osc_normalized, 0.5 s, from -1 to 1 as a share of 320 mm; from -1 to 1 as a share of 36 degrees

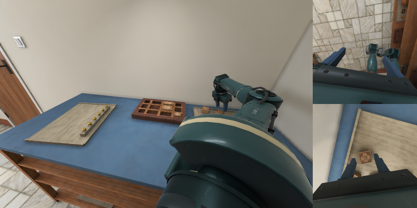R 48 -847 77, -22 -26 -94, -76 65 0, 53. L 300 280 148, 1 1 -100, 0 -100 -1, 110. Base. Head -57 30. Camera 78 -76 466, 47 -73 -50, -84 -54 0

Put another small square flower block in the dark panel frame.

[0.002, -0.001, -0.085, 0.000, 0.000, 0.007, 0.04, 0.000, 0.000, 0.000, 0.000, 0.000, 0.000, -1.00, 0.000, 0.000, 0.000, 0.000, 0.000]
